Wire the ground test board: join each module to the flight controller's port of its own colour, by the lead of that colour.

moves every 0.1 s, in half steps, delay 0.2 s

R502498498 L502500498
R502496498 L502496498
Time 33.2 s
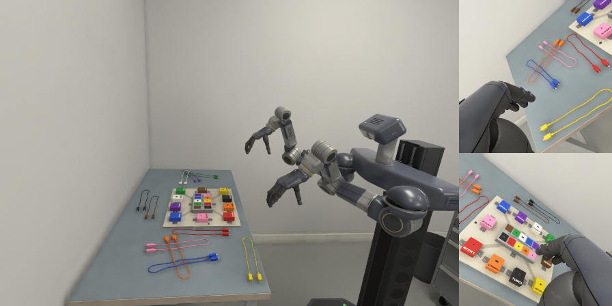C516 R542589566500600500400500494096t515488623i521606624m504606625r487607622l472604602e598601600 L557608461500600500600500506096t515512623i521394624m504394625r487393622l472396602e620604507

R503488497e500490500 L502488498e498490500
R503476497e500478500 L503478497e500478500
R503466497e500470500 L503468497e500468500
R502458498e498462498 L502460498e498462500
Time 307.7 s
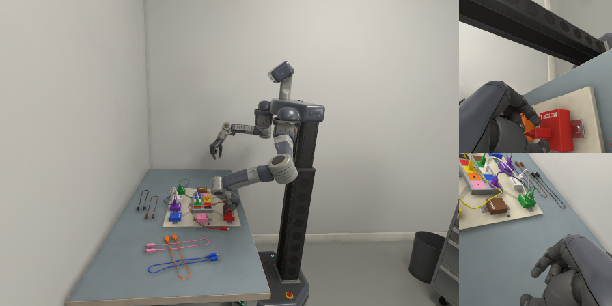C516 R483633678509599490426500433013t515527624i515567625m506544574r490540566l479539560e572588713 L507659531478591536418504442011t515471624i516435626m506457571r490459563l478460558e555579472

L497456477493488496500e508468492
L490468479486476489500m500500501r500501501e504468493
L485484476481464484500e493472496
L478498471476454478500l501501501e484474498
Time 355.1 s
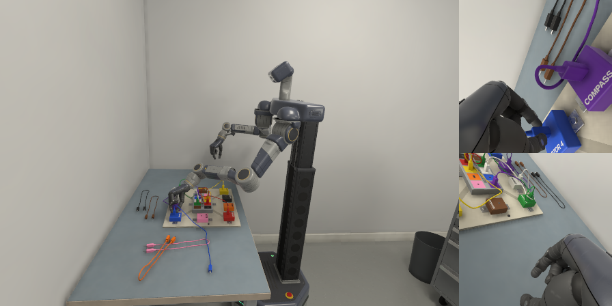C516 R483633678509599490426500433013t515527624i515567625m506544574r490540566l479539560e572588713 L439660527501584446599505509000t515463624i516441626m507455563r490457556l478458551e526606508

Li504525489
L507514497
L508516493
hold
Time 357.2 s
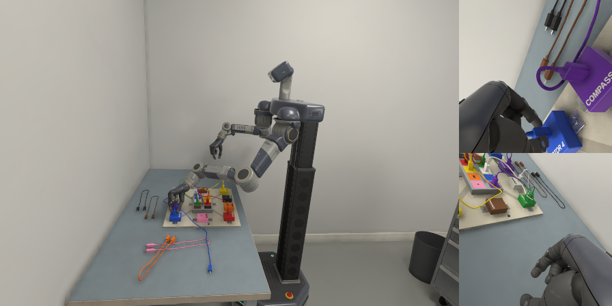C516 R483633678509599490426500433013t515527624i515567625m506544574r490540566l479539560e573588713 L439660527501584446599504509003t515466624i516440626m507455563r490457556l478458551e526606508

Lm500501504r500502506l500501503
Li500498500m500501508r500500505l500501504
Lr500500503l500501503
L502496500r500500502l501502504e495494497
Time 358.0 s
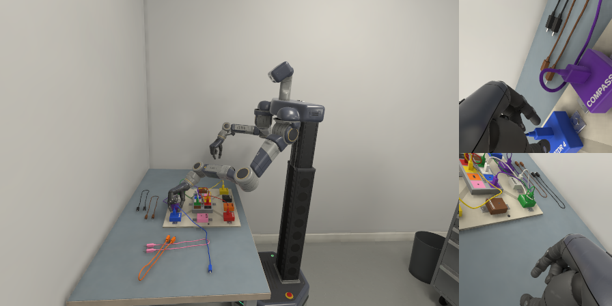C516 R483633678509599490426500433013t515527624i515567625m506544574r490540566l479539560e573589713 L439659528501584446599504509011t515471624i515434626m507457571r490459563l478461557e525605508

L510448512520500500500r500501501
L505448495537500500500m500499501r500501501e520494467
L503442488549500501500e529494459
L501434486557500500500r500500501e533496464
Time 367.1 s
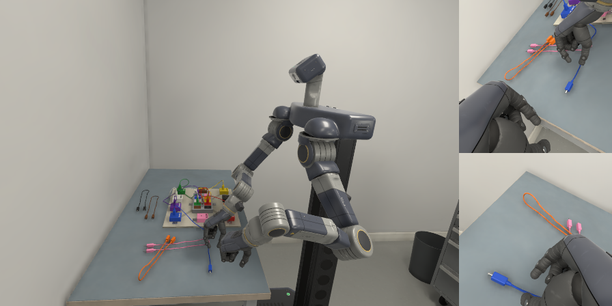C516 R492655456503597474400501490011t515528624i515565625m507544574r490540566l478539560e522616550 L512633408507599512587500451011t515471624i515434626m506456574r490460566l478461560e597612409

hold
hold
hold
L502498502
L501496504
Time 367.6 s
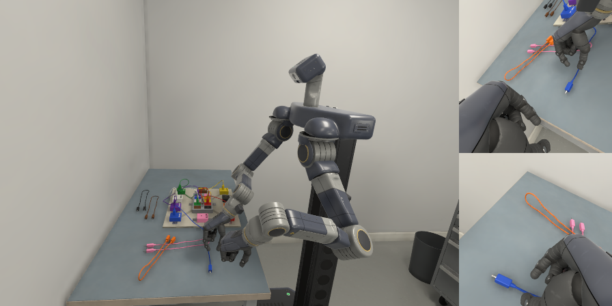C516 R492657454503596473400500491011t515528624i515565625m507544574r490540566l478539560e522616549 L512633408507599512587500451011t515471624i515434626m506456574r490460566l478461560e597612409

hold
hold
hold
R498508489
R497520479500502500500
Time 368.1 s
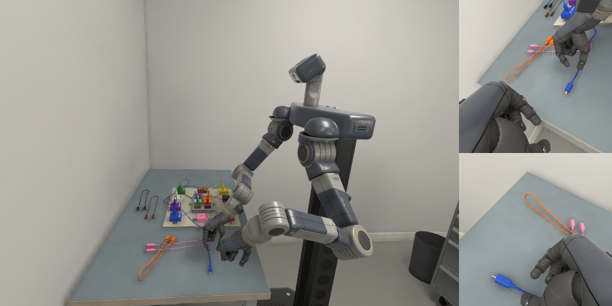C516 R492657454503596473400500491011t515528624i515565625m507544574r490540566l478539560e522616549 L512633409507599512587500451011t515471624i515434626m506456574r490460566l478461560e596612408

R495530474
R496534472
R497536479
R499538487
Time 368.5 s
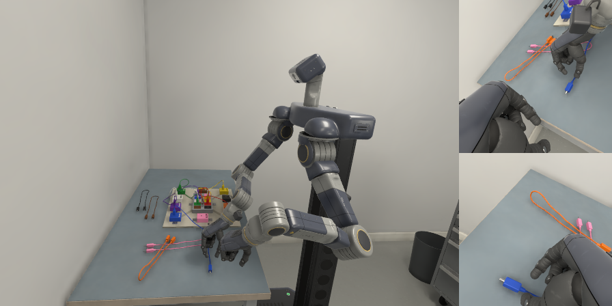C516 R491661450503596473400500492011t515528624i515565625m507544574r490540566l478539560e522615545 L512633409507599512587500451011t515471624i515434626m506456574r490460566l478461560e596612408

R501532494 L501498504
R502522498
R502510502
R502502502
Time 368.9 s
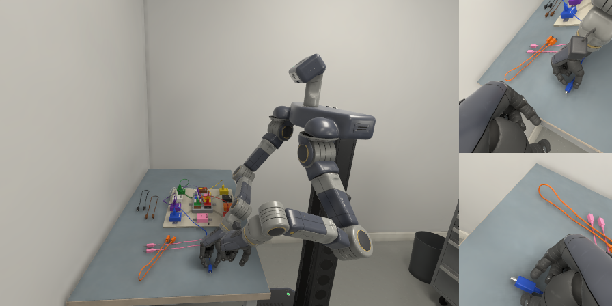C516 R490670446503596473400500492011t515528624i515565625m507544574r490540566l478539560e523614541 L512633409507599512587500451011t515471624i515434626m506456574r490460566l478461560e596612408

hold
R502502502500502500500
hold
hold
Rt500504500i500497500
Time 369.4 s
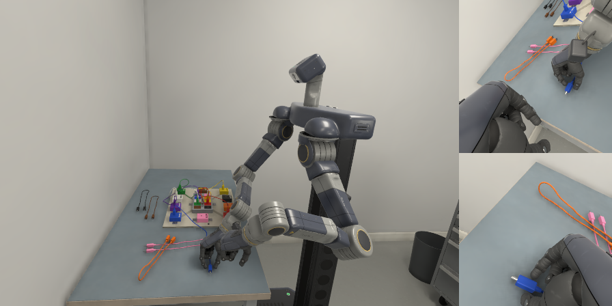C516 R490671446503596473400500493011t515528624i515565625m507544574r490540566l478539560e524615541 L512633409507599512587500451011t515471624i515434626m506456574r490460566l478461560e596612408

hold
Rt500505500i500497500
Rt500505500i500496500
Rt500505500
Rt500506500i501496501
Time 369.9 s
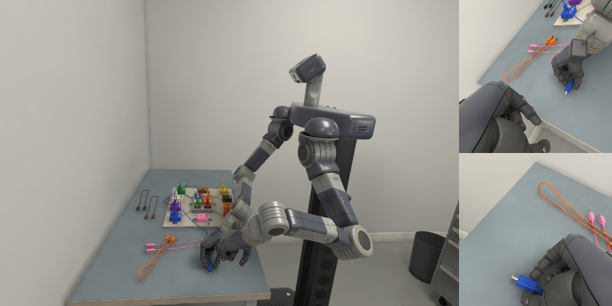C516 R491671446503596473400501492008t515530625i515562625m507544574r490540566l478539560e524615541 L512633409507599512587500451011t515471624i515434626m506456574r490460566l478461560e596612408

R500502502500500502500t500506499i501496500
Rt500507499i501495500
Ri500496499l500500499
Rt500511497i501491497m500500498r500500498l501501498
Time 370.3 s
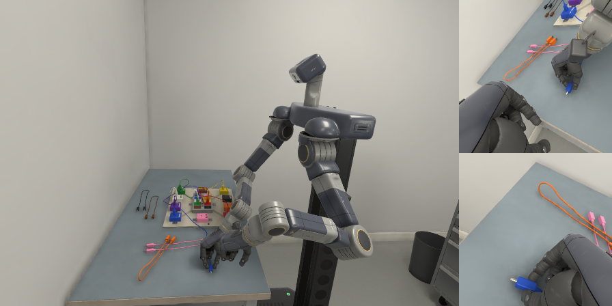C516 R490670446502596472400500492003t515533625i516559626m506544574r490540566l478539560e524615541 L512633409507599512587500451011t515471624i515434626m506456574r490460566l478461560e596612408

Rt501516494i502486494m500500497r500500497l501500497
Rt501517494i502486494m500500497r500500497l501501497
R501500504t501517494i503485494m500500497r500500497
R498482510502496500500m500500497r500500497l501500498e490494508
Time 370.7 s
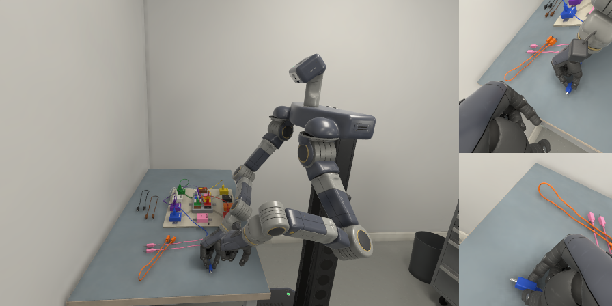C516 R490670446502596472400500492002t515534625i516557626m506544573r490540565l479539559e524615541 L512633409507599512587500451011t515471624i515434626m506456574r490460566l478461560e596612408

R493462521506490501500t501514496i502487496m500500497r500500497l500500498e481492520
R483446549514478503500t501510497i501492497m500500497r500500497l500500498e477494546
R472444578521466505500t501508498i501493498m500500497r500500497l500500498e477496569
R464452597525458506500t501509498i501491498m500500497r500501498l500501498e477492583
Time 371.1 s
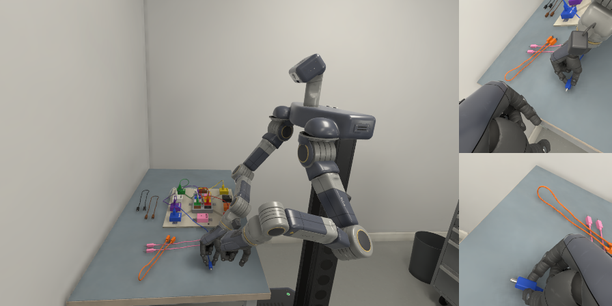C516 R489667448503597475401500489001t515535625i517557626m507544569r490540561l479540555e522614543 L512633409507599512587500451011t515471624i515434626m506456574r490460566l478461560e596612408

R462464604527452508500t501510497i501490497m500500497r500501498e480488590
R462474608528450512500t501512497i501488496l500501498e485484593
R463480611527448516500t501513496i502487495m500501498r500501498e491480596
R465486611525448518500t502512496i502489496l500501499e498474600
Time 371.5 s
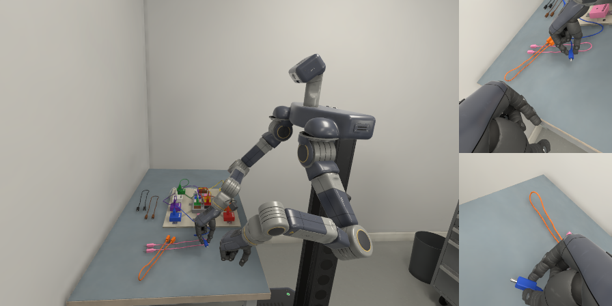C516 R482657468503600493409500459001t515535625i516558626m507544565r490541558l479541553e517612561 L512633409507599512587500451011t515471624i515434626m506456574r490460566l478461560e596613408

R465490613524450520500t502511497i502490497r499501499l500501499e504468601
R462494615521450523500t501509497i501492497r499502499e512460605
R464498617519450525500t501508498r499501500e519450607
R466502617517450526500m500500501r500501501l501499501e526440606
